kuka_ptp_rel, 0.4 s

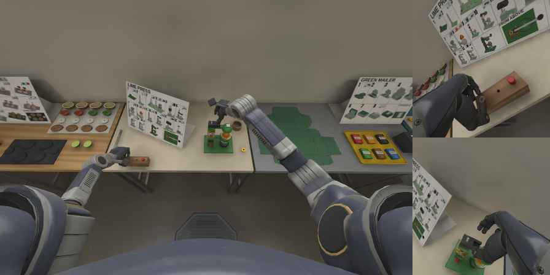R joints 28 41 -64 84 24 -63 47, 579 -54 271, 1 30 -96, 100 -3 1, 39, tips 15 19 124, 23 74 126, 6 74 125, -10 40 66, -21 40 59. L joints 86 38 -93 56 65 -27 -32, 453 444 49, 0 1 -100, -100 0 0, 12, tips 17 -27 106, 17 -66 107, 7 -44 75, -10 -40 66, -21 -39 59. Torso joints 820. Base. Head 0 58. Camera 102 1 847, 53 0 -85, 0 -100 0

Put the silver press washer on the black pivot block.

R: PTP_REL {A1 0.06, A2 -0.04, A3 -0.02, A4 0.12, A5 -0.03, A6 -0.05, A7 0.01}
R: GRIP(39.5)
L: PTP_REL {A1 0.13, A2 -0.02, A3 -0.05, A4 0.12, A5 -0.07, A6 -0.03, A7 0.03}
L: GRIP(4.9)
L: SET_thumb({thumb_x -0.1, thumb_y -5.1, thumb_z -0.3})
L: SET_index({index_x 0.2, index_y 6.2, index_z 0.6})
